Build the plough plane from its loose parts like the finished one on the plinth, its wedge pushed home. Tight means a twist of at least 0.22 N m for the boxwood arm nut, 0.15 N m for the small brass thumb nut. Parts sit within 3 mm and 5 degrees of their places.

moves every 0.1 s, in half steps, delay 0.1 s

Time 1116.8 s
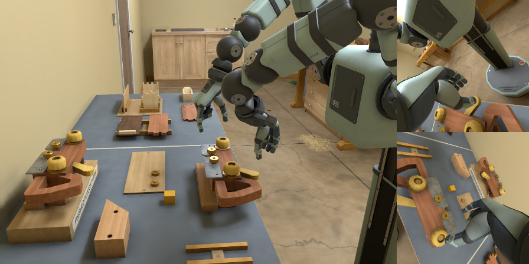C522 R510581471522597510412524460043t513501605i513578605m505537562r492533555e570486509 L541587437502600502428503430035t512484605i518437605m504437605r490436602e569500384

R520486569493492510500 L480490467498442500500
R523484588493490512500 L475488458500428502500e545520429
R524484594493488512500 L471488456500422502500e551522429
R523486580493490510500 L476490462500432500500
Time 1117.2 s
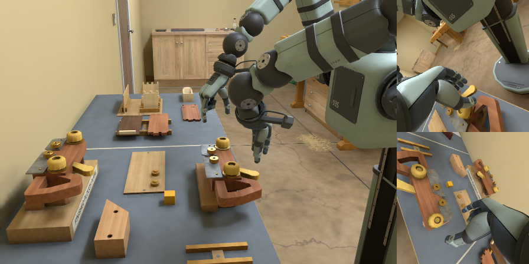C522 R513578485514599507413516453043t513501605i513578605m505537562r492533555e576482522 L535585430501600502464502407035t512484605i518437605m504437605r490436602e577503372

R518488563496492508500 L480492471498446500500
R512490557498494508500e522508567 L482494475498454500500
R513492553496494508500e510534621 L484494475500456500500
R513492549496494508500e500568660 L484492475500454500500
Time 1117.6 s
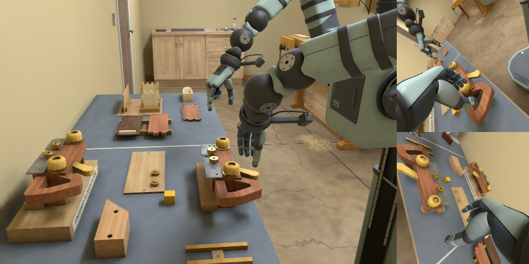C522 R517576499507600504415508447043t513501605i513578605m505537562r492533555e583481537 L530583422500600501508501400035t512484605i518437605m504437605r490436602e585506363

R513490551496494506500e500590654 L482490475498450500500
R513490551498494506500e504596627 L482490473498446500500
R511492541498496506500e504586592 L476490464498436500500
R510494529498496504500e504568562 L471490454498424500500
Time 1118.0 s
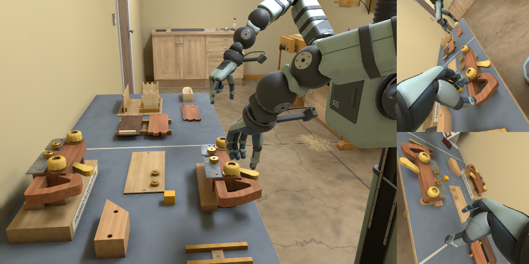C522 R519574510502600501418502443043t513501605i513578605m505537562r492533555e585499569 L526581416500600501544501410035t512484605i518437605m504437605r490436602e591507359

R507496514e500540530 L471490454500424500500
R504498504 L475490458500432500500
L482492471500450500500
L489494481500468500500
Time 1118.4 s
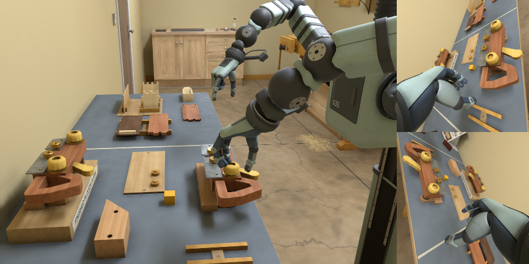C522 R520574514500600500419500441043t513501605i513578605m505537562r492533555e586509578 L519579407500600500584500446035t512484605i518437605m504437605r490436602e596505358

L495496492498484500500
hold
L502498500500500500500
hold
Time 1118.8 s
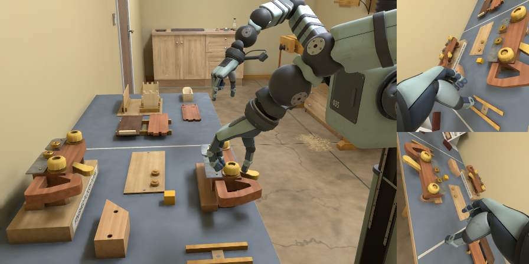C522 R520574514500600500419500441043t513501605i513578605m505537562r492533555e585508578 L517579405500600500591500459035t512484605i518437605m504437605r490436602e595504360

hold
hold
hold
hold
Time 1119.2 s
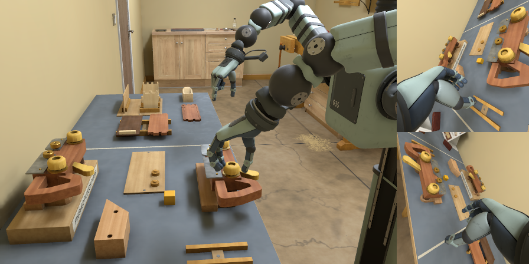C522 R520574514500600500419500441043t513501605i513578605m505537562r492533555e585508578 L517579405500600500591500459035t512484605i518437605m504437605r490436602e595504360

hold
hold
hold
hold
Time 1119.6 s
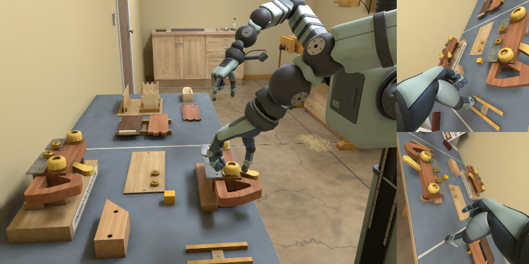C522 R520574514500600500419500441043t513501605i513578605m505537562r492533555e585508578 L517579405500600500591500459035t512484605i518437605m504437605r490436602e595504360

hold
hold
hold
hold
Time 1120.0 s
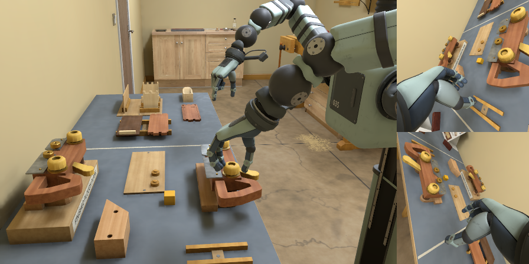C522 R520574514500600500419500441043t513501605i513578605m505537562r492533555e585508578 L517579405500600500591500459035t512484605i518437605m504437605r490436602e595504360

done
